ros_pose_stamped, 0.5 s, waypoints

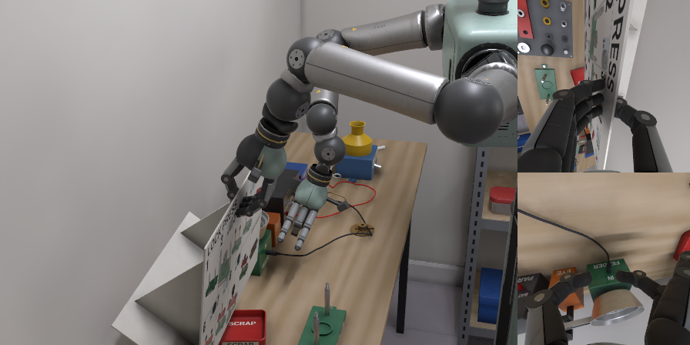R 481 25 98, 35 12 -93, 12 98 18, 31, tips 0 -25 129, 23 103 129, 0 24 131, -23 103 129. L 549 421 399, 41 -5 -91, 90 -11 41, 0, tips 0 9 144, 23 -7 146, 0 -7 146, -23 -7 146. Base. Camera 336 1607 1056, 13 -89 -44, -99 -13 -4
right_pose: {position: {x: 0.4813, y: 0.0249, z: 0.0983}, orientation: {x: 0.077, y: 0.979, z: 0.077, w: 0.172}}
right_gripper: {position: 0.0314}
right_thumb: {thumb_x: 0.0000, thumb_y: -0.0254, thumb_z: 0.1293}
right_index: {index_x: 0.0230, index_y: 0.1026, index_z: 0.1292}
right_middle: {middle_x: 0.0000, middle_y: 0.0237, middle_z: 0.1306}
right_ring: {ring_x: -0.0230, ring_y: 0.1029, ring_z: 0.1290}
left_pose: {position: {x: 0.5493, y: 0.4207, z: 0.3989}, orientation: {x: 0.731, y: 0.648, z: 0.138, w: 0.159}}
left_gripper: {position: 0.0000}
left_thumb: {thumb_x: 0.0000, thumb_y: 0.0093, thumb_z: 0.1442}
left_index: {index_x: 0.0230, index_y: -0.0066, index_z: 0.1459}
left_middle: {middle_x: 0.0000, middle_y: -0.0067, middle_z: 0.1459}
left_ring: {ring_x: -0.0230, ring_y: -0.0067, ring_z: 0.1460}
base: {forward: 0.0000, left: 0.0000, turn_left: 0.000}

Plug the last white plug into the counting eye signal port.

right_pose: {position: {x: 0.3492, y: -0.1154, z: 0.0961}, orientation: {x: -0.098, y: 0.981, z: 0.082, w: 0.145}}
right_gripper: {position: 0.0315}
right_thumb: {thumb_x: 0.0000, thumb_y: -0.0257, thumb_z: 0.1296}
right_index: {index_x: 0.0230, index_y: 0.1030, index_z: 0.1290}
right_middle: {middle_x: 0.0000, middle_y: 0.0237, middle_z: 0.1305}
right_ring: {ring_x: -0.0230, ring_y: 0.1024, ring_z: 0.1294}
left_pose: {position: {x: 0.5494, y: 0.4202, z: 0.3998}, orientation: {x: 0.731, y: 0.648, z: 0.140, w: 0.160}}
left_thumb: {thumb_x: 0.0000, thumb_y: -0.0154, thumb_z: 0.1285}
left_index: {index_x: 0.0230, index_y: 0.0054, index_z: 0.1403}
left_middle: {middle_x: 0.0000, middle_y: 0.0052, middle_z: 0.1403}
left_ring: {ring_x: -0.0230, ring_y: 0.0053, ring_z: 0.1403}
